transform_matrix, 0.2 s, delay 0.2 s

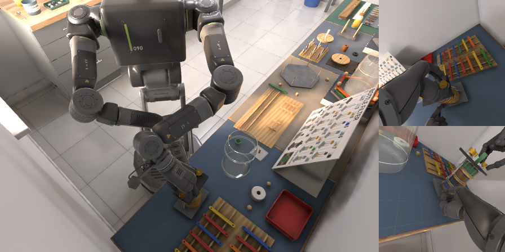R 433 96 10, 20 5 -98, 96 20 20, 0, tips 32 78 95, 29 110 121, 6 40 64, -10 37 59, -22 37 54. L 583 83 172, 0 0 -100, -54 -84 0, 18, tips 16 -30 124, 24 -63 125, 6 -64 125, -10 -42 56, -22 -41 51. Base. Camera 865 93 893, -61 4 -79, 9 100 -2
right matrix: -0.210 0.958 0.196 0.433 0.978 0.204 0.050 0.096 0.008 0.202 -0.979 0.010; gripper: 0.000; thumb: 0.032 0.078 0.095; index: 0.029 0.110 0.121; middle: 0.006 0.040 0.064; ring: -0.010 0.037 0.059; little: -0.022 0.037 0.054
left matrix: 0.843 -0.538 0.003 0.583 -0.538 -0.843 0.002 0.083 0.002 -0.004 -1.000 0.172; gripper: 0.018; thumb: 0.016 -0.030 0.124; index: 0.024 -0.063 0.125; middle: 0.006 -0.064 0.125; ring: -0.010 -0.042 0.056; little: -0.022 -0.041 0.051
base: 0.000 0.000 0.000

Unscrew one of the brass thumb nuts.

right matrix: -0.213 0.962 0.171 0.429 0.977 0.210 0.038 0.095 0.000 0.175 -0.985 0.004; thumb: 0.032 0.078 0.094; index: 0.029 0.099 0.125; middle: 0.005 0.040 0.065; ring: -0.010 0.038 0.059; little: -0.022 0.038 0.055
left matrix: 0.725 -0.689 0.003 0.583 -0.689 -0.725 0.002 0.083 0.001 -0.003 -1.000 0.173; thumb: 0.016 -0.029 0.124; index: 0.024 -0.065 0.125; middle: 0.006 -0.065 0.125; little: -0.021 -0.041 0.052
